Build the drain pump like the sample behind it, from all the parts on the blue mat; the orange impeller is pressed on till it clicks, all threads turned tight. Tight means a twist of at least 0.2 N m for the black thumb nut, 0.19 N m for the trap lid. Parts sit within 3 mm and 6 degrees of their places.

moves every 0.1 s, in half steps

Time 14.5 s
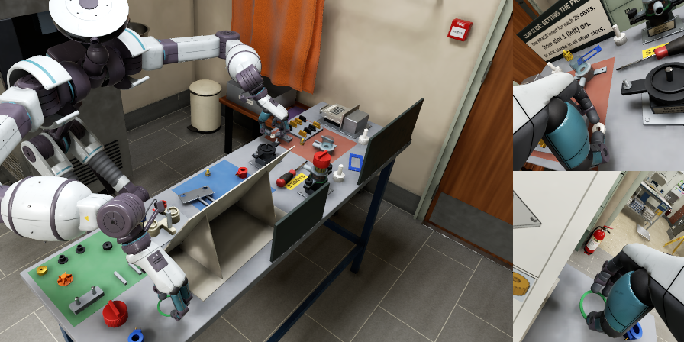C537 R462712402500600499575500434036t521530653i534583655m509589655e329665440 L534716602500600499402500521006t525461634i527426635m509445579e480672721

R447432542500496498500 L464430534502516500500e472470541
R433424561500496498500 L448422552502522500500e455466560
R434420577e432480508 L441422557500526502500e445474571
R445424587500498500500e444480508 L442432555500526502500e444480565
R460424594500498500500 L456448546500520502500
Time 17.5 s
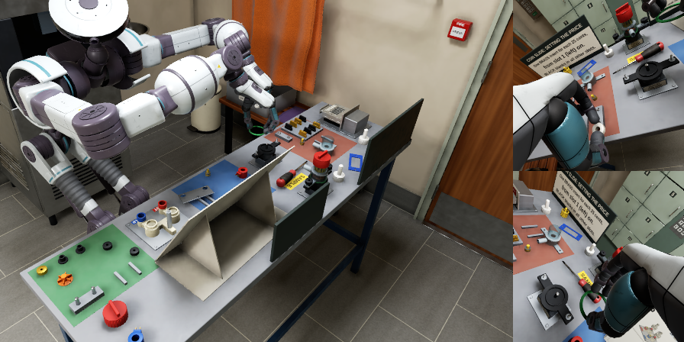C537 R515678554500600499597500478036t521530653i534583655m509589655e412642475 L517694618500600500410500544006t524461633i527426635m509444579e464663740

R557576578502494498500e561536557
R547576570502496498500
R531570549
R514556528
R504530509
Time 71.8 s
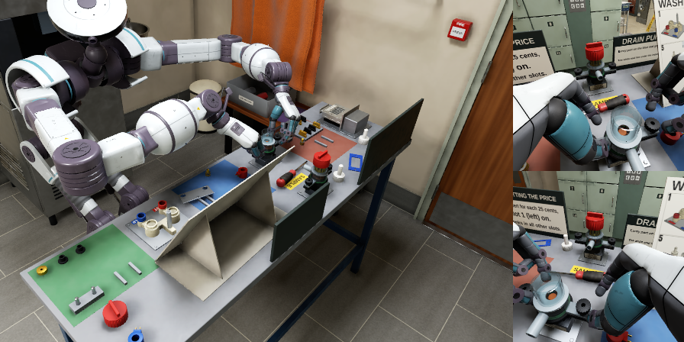C537 R515704550532588535575499434016t520532653i523582655m508555593e401662462 L537702575468587463424500565018t523470653i523419654m509446593e484674714

R542504536e541496530 L543504538i499498501
R539498541i500502500e547498537 L542498544i500498501
R524502544t510508500 L524500548t491491499
R482506551t510511499 L482506553t494488498e467492550
R450504533t504506499 L449504531t498495499e467486550
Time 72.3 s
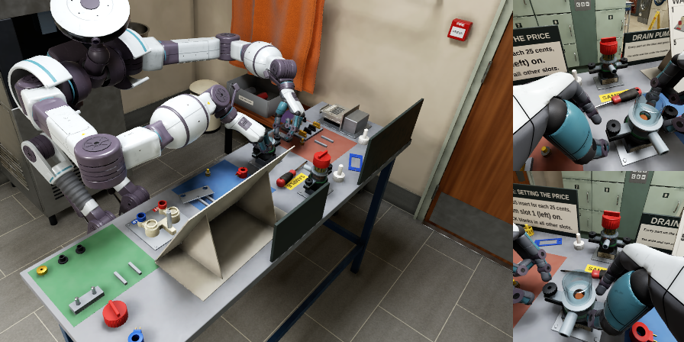C537 R519705561531588535575499434016t523532653i523584655m508555593e409662469 L541703586469587462424501565016t520467653i523416655m509446593e480674721

R445496493t499501500 L445494491t501500500
R455496462t498499500 L455494462
R460502455t498498500i499494499e454498465 L455500452
R476500456t499499500i499488498e464494475 L473500450t501501500i502512498
R520496451i500489498e481496488 L520496451i501511498
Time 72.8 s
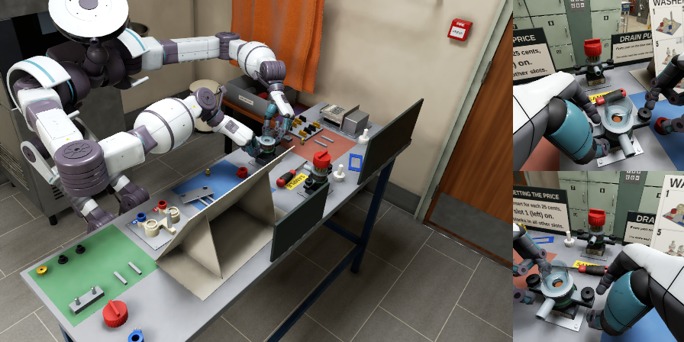C537 R509704553532588535575498434016t522532653i523584654m508555593e401662462 L531702577469587463424501565016t521467653i523416654m509446593e480673720

R553498469i500497500 L555500470i500503500
R555506507i500501500 L555508509i500500501
R543506538 L543506538i500498500
R540498543i500501500e544496534 L542500544t494496499i500499500
R524502546t510507500 L524502546t491492499
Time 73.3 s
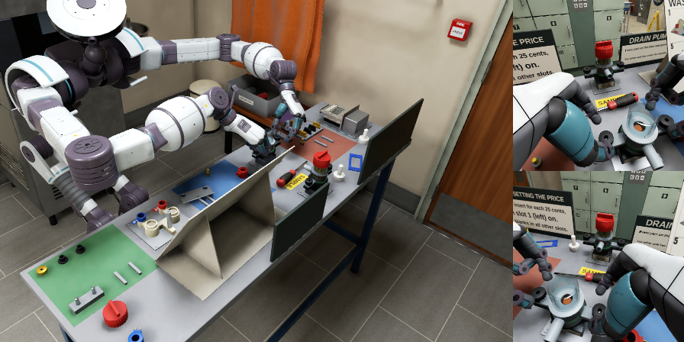C537 R520703557531588535575499434023t518526654i523583654m508555593e407662467 L542702581469587462424501565022t523474654i523417655m509446593e483674716

R484504550t509511500 L482504553t493488498
R449504531t503505500e498500498 L449502531t498495499
R445496491t500501500e473494479 L447494491t501500500
R465494469t498499500 L465496469
R486502472 L482500471
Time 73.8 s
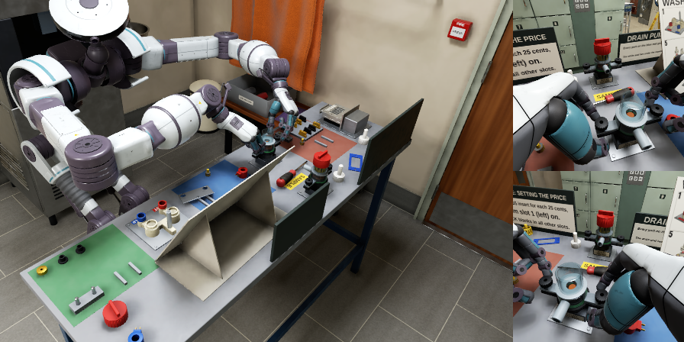C537 R513704560532588534575498434020t523533653i523593656m508555593e406661466 L535702585470587462423502564020t520467653i521408656m509446593e478673723

Ri499489499 Li502510499
Rt499499500i500490499 L492500500i502510498
Ri500490499 Li501510498
Ri501489498 Li501512498
Ri501487498 Li501514498
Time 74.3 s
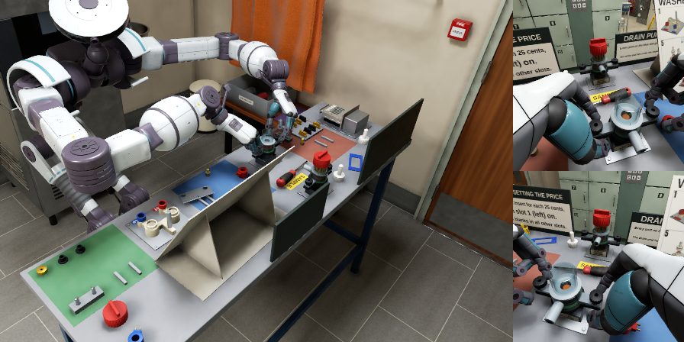C537 R512704557532588534575499434019t521532653i522588656m508555593e404662465 L534703582469587462424501565019t521467653i522410655m509446593e479673722

R486498501i501487497 L487498497i501514498
R469498490i501487497 L469498488i501515497
R480498474i502486497 L482498471i502515497
R524498456e483500489 L523498454i502514497e531500453
R555500468i500497499e505496503 L554500466
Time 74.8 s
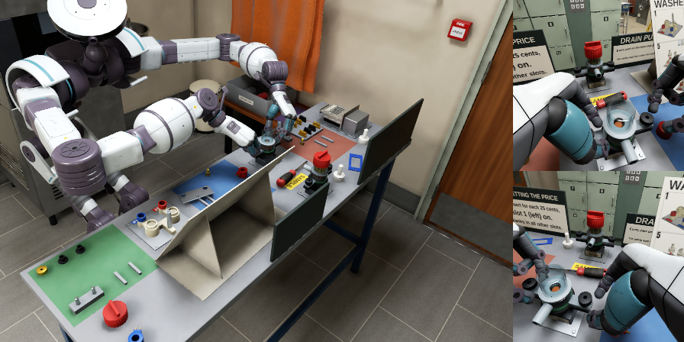C537 R512704551532588534575498434012t521532653i524575653m508555593e400662462 L534702575469587462424501565011t521467653i524426652m509446593e482674717

R554504505i499506501 L552506505i499498501
R541504538i499508502 L541506538i499492502
R540498545t505503500i499507502 L542500546i499491502
R524504546t510508500e537500529 L526500548t492492498i499493501
R482506549t509511499e520496516 L484504552t494489498
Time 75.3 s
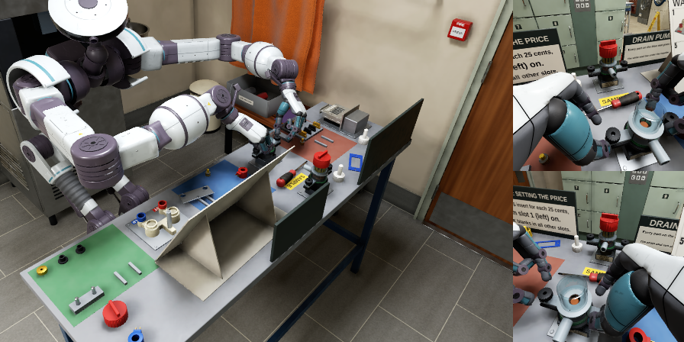C537 R520704559531588535575499434019t520529654i523583655m508555593e409662468 L543702583469587462424501565018t521470653i523418654m509446593e482674718

R449504531t503505500e495498495 L447504531t499496499
R445494491t499500500e470498476 L445492491t501500500
R455496462e459498468 L455494462
R460504455e454500465 L455502452
R476500456t499499500i499488498 L473502450i502512499
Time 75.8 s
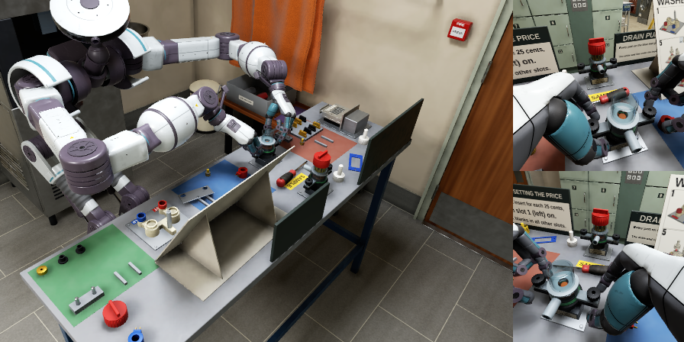C537 R509705555532588535575499434018t522533653i523588656m508555593e402662463 L531703580469587463424501565018t521467653i522412655m509446593e479673722

R521496453i500489498 L520498451i502512499
R553498470i500497499e507498505 L555498470i500503500
R555506509i500501500 L555506509e508498488
R543504538 L542504536i499498500
R540498543 L542498544i500498500
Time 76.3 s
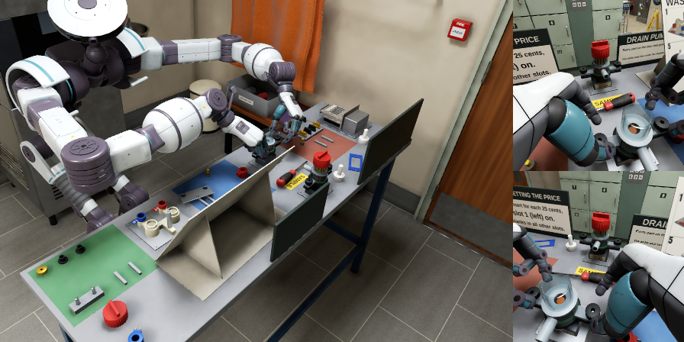C537 R518704555531588535576499435024t513524653i523583654m508555593e404661465 L540702578468587463424500565024t527476654i523417655m509446593e483674715

R524504544t510508500 L524500546t492491499
R482506551t510511499e520498516 L484506552t494489498i500499500
R449504531t504505499e495498495 L449504531t499496500
R445494491t499500500e473500477 L445494491t501500500
R455494462e459496468 L455494462
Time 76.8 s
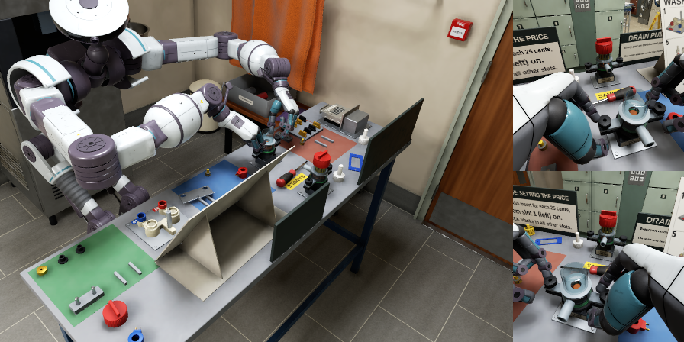C537 R513704561532588534575498434020t523533653i523593656m508555593e407662467 L535703586470587462423502564020t520467653i521408656m509446593e478673724

R460502455 L456502454
R476500456i499488498 L474500452t501501500i502512499
R521498453i500489498 L520498451i502511498
R555498470i500497500e507498505 L555498468i500503499
R555506507i500501500 L555508509i499500500e509498486
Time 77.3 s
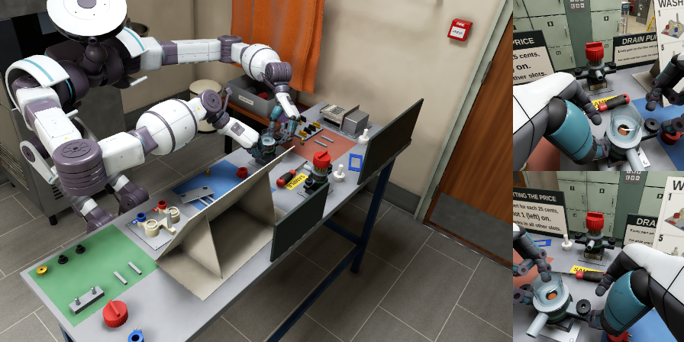C537 R515704550532588535575499434016t520531653i523582654m508555593e401662462 L537703575468587463424500565017t524470653i523418654m509446593e484675714

R542504536i500502501 L543506538i499498501e493494514
R540498543 L542498546i500498501
R524504546t510508500 L524500546t491492499
R482508551t510511499e520500516 L482506553t493489498
R449506531t504505500e495498495 L447504531t498495499
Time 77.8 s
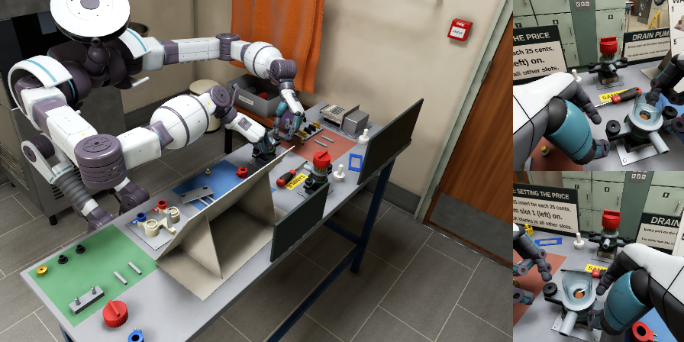C537 R517705562531588535575499434015t523533653i523584655m508555593e409662469 L540704587469587462424501565016t520467653i523416655m509446593e480674721

R445494491t499500500e473494479 L445492491t501500500
R455494462 L455494462
R458502458 L457500452i501506499
R476500456i499488498 L476502452i502513498
R523496452i500489498e481500486 L520496451i501511498
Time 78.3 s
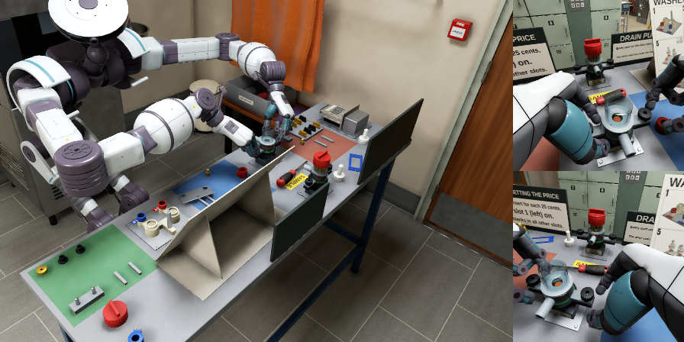C537 R509704553532588535575499434016t522533653i523584655m508555593e401662462 L531703577469587463424501565016t521467653i523417655m509446593e480674720

R555498470i500497499e507496505 L553498470i500502500
R555504509i500501500e531498522 L553506509i500499500
R540506537e541500530 L542506536
R540498543 L542498544i500499500
R524504546t510508500 L524500546t492491498
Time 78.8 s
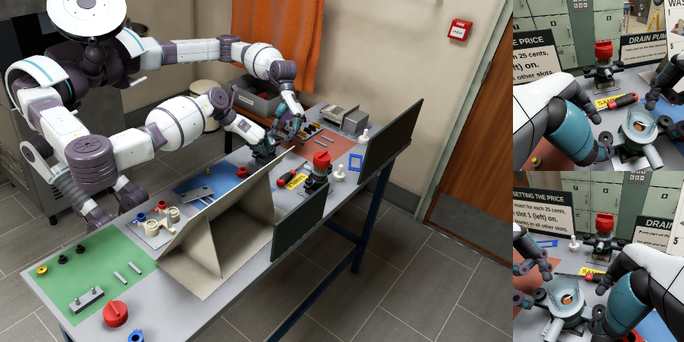C537 R520703557531588535576499434023t518526654i523583655m508555593e407662467 L542702581469587462424501565022t523474654i523417654m509446593e483675716

R482506551t510511499 L484506552t494489498e467492550
R449504531t504505499 L449504531t498496499e467486550
R447494491t499500500 L445492491t501500500
R455496462e461498469 L455494462
R458502456e454496465 L455500452
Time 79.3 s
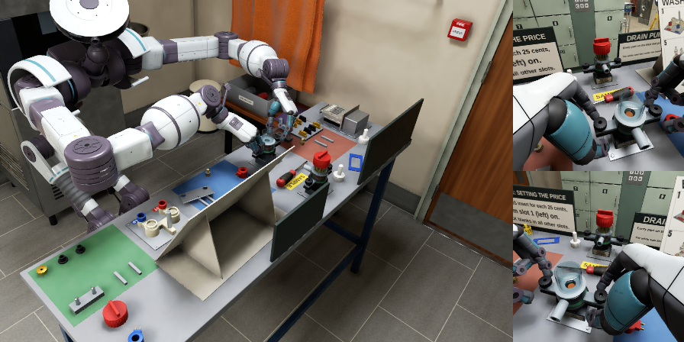C537 R511705558532588534575498434020t522533653i523593656m508555593e405662465 L534703583469587462423501564020t521467653i521407656m509446593e479673723

R476500456i499489498e464496475 L474500452i502512499
R523496452i500489498e481502486 L522496450i501511499
R553498470i500497500e505500503 L555498468i500503500
R555508509i500501500e531502522 L553508509i499499500
R542504536e541500530 L543504538i500498500
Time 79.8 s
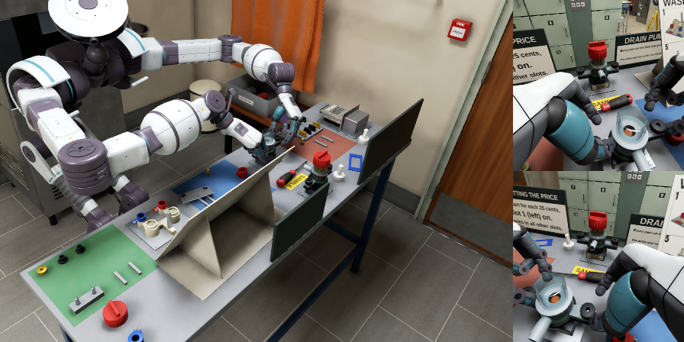C537 R517705552531588535575500434021t514527653i523583655m508555593e402662463 L539703576468587463424500565021t529473654i523417655m509446593e484674715

R540498543e544502534 L542500546
R540502533t510508500e540500533 L542500534t491492499i500499500
R529506512t510511499 L530508516t492489498
Rt504506499 L510506500t498495499
Rt503504500 Lt501500500
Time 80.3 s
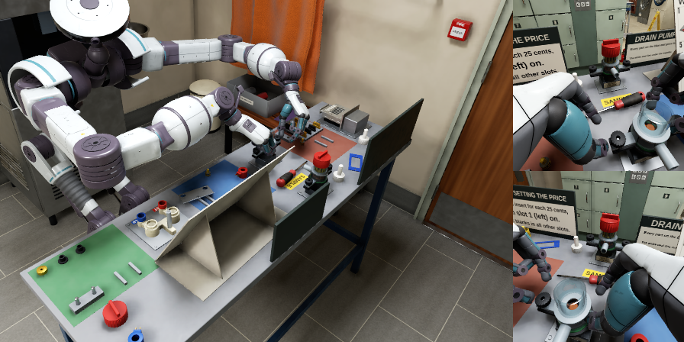C537 R523704557531588535575499434019t522530653i523584654m508555593e409662469 L545703582469587462424501565015t519466653i523416655m509446593e483674717

R498498500t503505500
Rt501505499
hold
Rt501504499 L504504501
hold
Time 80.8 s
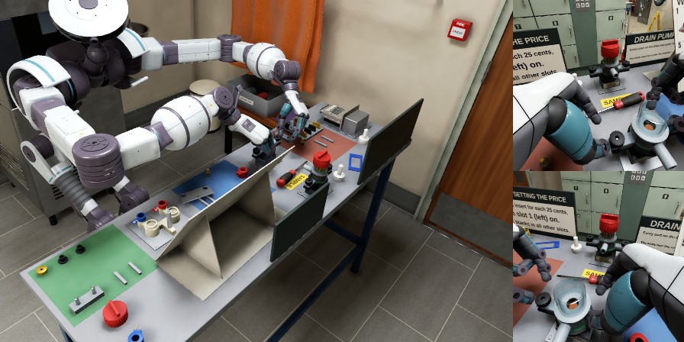C537 R522704557532588535575499434016t522532653i523584654m508555593e409662469 L545703582469587462424501565016t521467653i523416655m509446593e483674716

hold
hold
R468502525 L468500525
R442502543e498496498 L440500543
R441500519t500500501 L439498519
R457494478t499498500 L456498476
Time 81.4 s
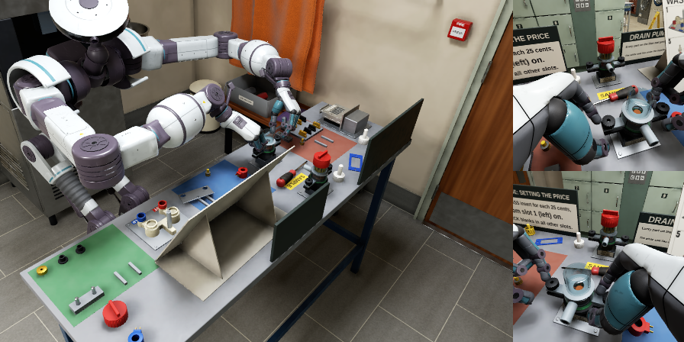C537 R514704563532588534575498434014t523535653i523585655m508555593e408661468 L536703588470587462424502565016t521467653i523415655m509446593e477673724

R462504455t499497500 L462504455
R461504451t499498500i499492499 L458504447i501506499
R492500451i499488499e471496479 L490500445i502512499
R538494455e493492495 L537496453i501509499
R557500490i500499500 L557502490i500501500
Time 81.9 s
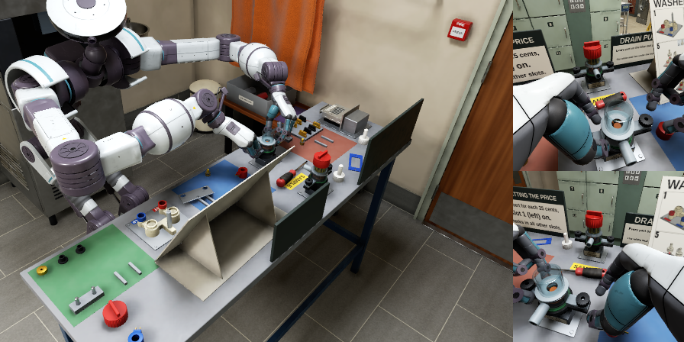C537 R510704551532588535575498434016t522532653i523583655m508555593e400662461 L533702576469588463424501565016t521468653i523417655m509446593e483674715

R550506526i500502500 L549510529
R540502543 L542502542
R536500544t509505500 L540498545t491494499e491494516
R504506548t511510500e530496524 L506502548t491489498e477490537
R463506547t507510499e510492508 L461506547t497493499i500499500e462494555
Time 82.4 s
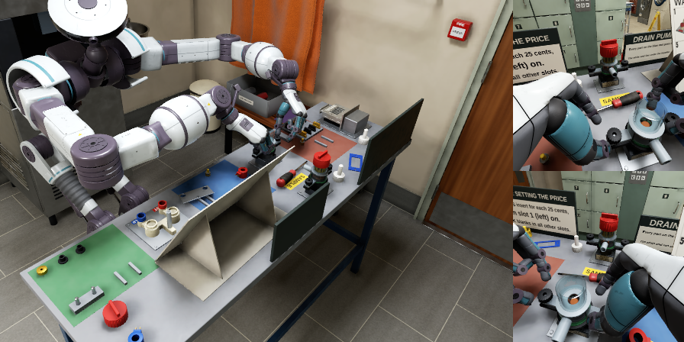C537 R520705560531589535575499434018t522531653i523584655m508555593e409662469 L543703585469587462424501565017t521469653i523417655m509446593e481674719

R444498514t501502500e483496487 L441498512t500499500e477496536
R450494474t498499500e463500471 L450492474t502501500e502500498
R460500455e456502464 L460498455e511500483
R464502454i499490498e456500466 L461502449i501508499e514500479
R494500450i499487498e471502479 L490500445i502512499e527504462
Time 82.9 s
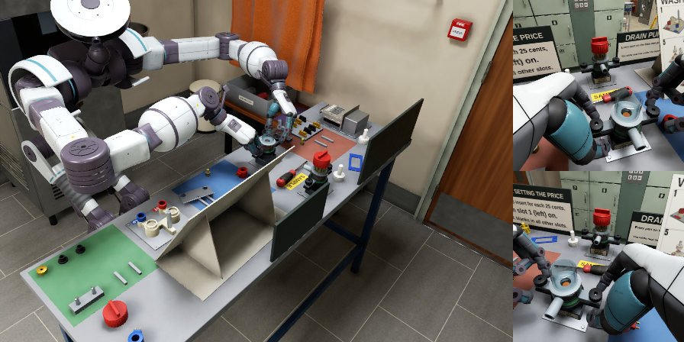C537 R510705556532588535575499434019t522533653i523589655m508555593e402662463 L532704581469587462424501564019t521468653i522410655m509446593e479673722

R537494453i500490498e493500495 L537496451i501511499e536506446
R557500488i500499500 L557500488i500502500
R549506529i500502501 L549506529i500498500
R540504545 L540504545t498499500
R536502546t510502501e544498536 L538500547t490496499
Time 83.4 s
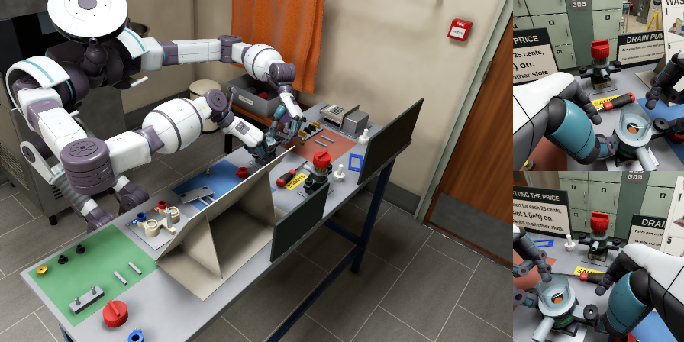C537 R518704553531588535575499434019t508530652i523583655m508555593e405662465 L540703577468587463424501565021t534473654i523417655m509446593e483675715

R506506556t517504502e532498526 L510504557
R470510561t521507502e517500515 L469514558t486493499
R454508522e487504488 L451508518t495497500
R453494473t500501500e466500472 L453492471t500500501
R456496454t497499499i500498499e456498466 L455494450t503501500
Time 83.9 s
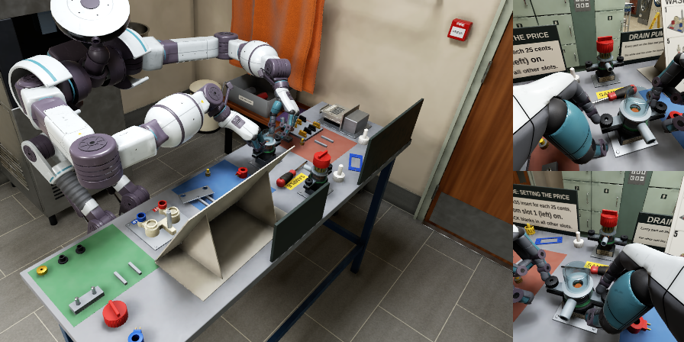C537 R514704563532588534575498434017t525533654i523587656m508555593e407662466 L536704588469587462424501565015t518466653i523415655m509446593e478674724

R462504455i499493498e457496468 L457500450
R493500448t498499500i499487498 L490502445t501501500i501511499
R537496451i500489498 L537496451i501510499
R556500486i499498499 L557502488i500502500
R549506529i500502500e541496530 L549508529
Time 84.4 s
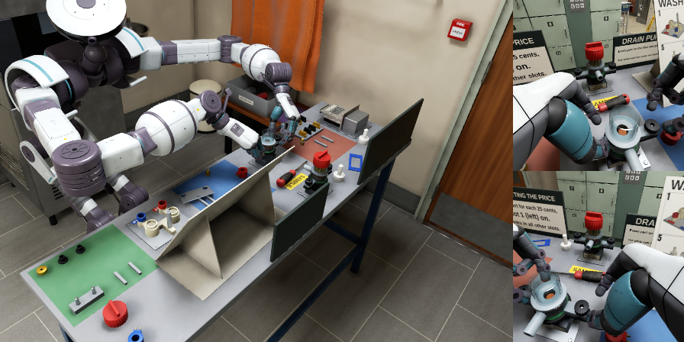C537 R515704550532588535575499434015t521532653i523581654m508555593e401663463 L537703575469587463424501565017t523469654i523418654m509446593e484675714

R540502545e546494535 L540504545i500498500
R536502546t510503501e541498532 L538500547t490496499
R507504552t514507500e530500524 L510502557t488494498
R468508554t515512499e512500510 L469510558t487491497
R448504517t504504499e485502487 L448504515t496497499
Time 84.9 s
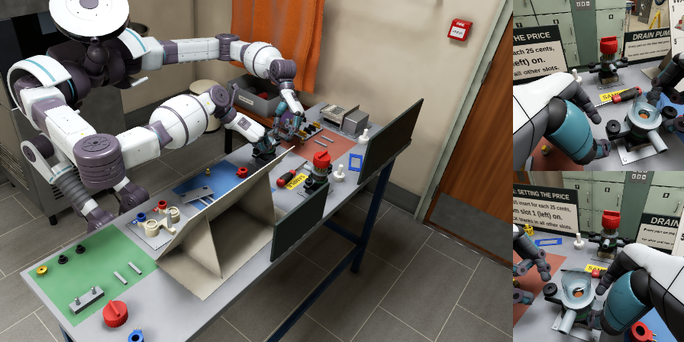C537 R517705563531588535575499434016t523533653i523584655m508555593e410662469 L540704588469587462424501565016t521467653i523416654m509446593e478674723

R451494471t499500500e466500472 L451492471t499500500
R458496456t497498500i500498500e456498466 L457494452t502502501e511494485
R462504455t497499500i499492499e457496468 L459500451i501506500
R494498450i499487498 L490500445i502512499
R537494451i499489498 L537496451i501511499
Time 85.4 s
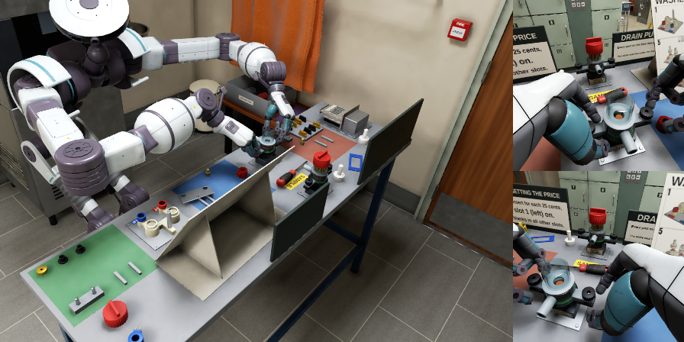C537 R509705553532588535575498434016t522532653i523584655m508555593e400662461 L532703578469587463424501565017t521468653i523415655m509446593e481674719

R557500488i499498500 L557500488i500502500
R549508529i500502500e539494529 L549508529i500499500
R540502545 L542504544
R536502546t510502501i500502500 L538500547t490496499i500498500
R506508556t517503502 L510506557t488493499
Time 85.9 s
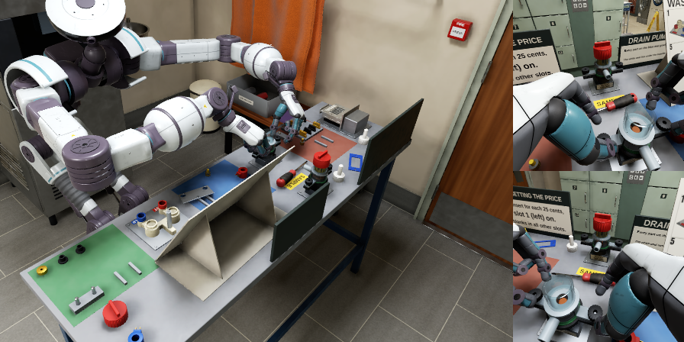C537 R518703555531588535576499435023t508525652i523583654m508555593e407662467 L541702580469587463424501565022t530473654i523417655m509446593e482675716

R471510557t519509501e515500511 L469514556t487492498
R451504518t506505500e488496490 L448504517t496497499e477488536
R455494473t499501500e468498474 L455490473t501500500
R487496458t496499500e473500479 L487492458
R511504465i499493499 L508502461
